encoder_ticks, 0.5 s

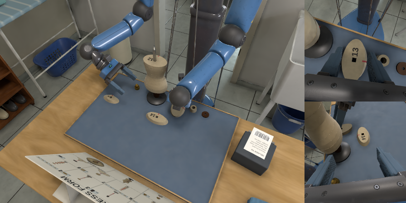R joints 22 3 82 53 -105 74, 422 -164 129, 0 83 -55, 100 0 -1, 89. L joints -15 10 71 21 -110 27, 356 63 64, -54 -20 -82, -19 97 -12, 54. Torso joints 835. Base. Camera 930 278 821, -53 -33 -78, -48 88 -5
2293,2081,2978,2655,858,2885,89,1875,2167,2857,2289,795,2350,54,835,0,0,2048

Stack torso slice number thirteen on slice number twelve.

2293,2081,2977,2655,858,2885,89,1873,2176,2828,2316,824,2335,33,835,0,0,2048
